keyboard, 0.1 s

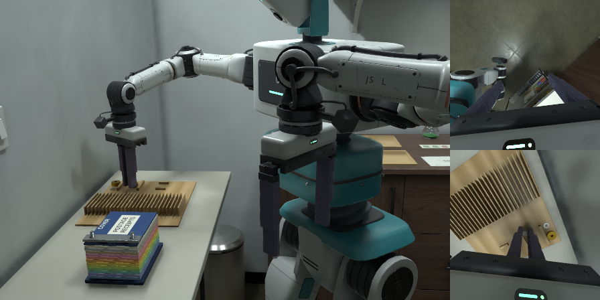R -288 468 1255, 0 100 0, -75 0 66, 14. L 105 341 670, 0 100 0, -71 0 -70, 122. Base. Camera 505, -1 29 96, 100 3 0

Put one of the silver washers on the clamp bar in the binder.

R> x5
